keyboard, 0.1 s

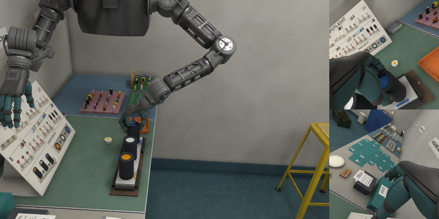R -403 464 775, 0 100 0, -3 0 -100, 96, tips 15 -12 123, 21 106 124, 4 106 125, -13 107 122. L -102 697 1089, 0 100 0, 100 0 -3, 49, tips 15 -14 124, 24 -78 126, 6 -77 125, -10 -43 56. Base. Camera 1626, 2 48 87, 100 -5 0

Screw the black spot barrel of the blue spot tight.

L> w1 e11 x15
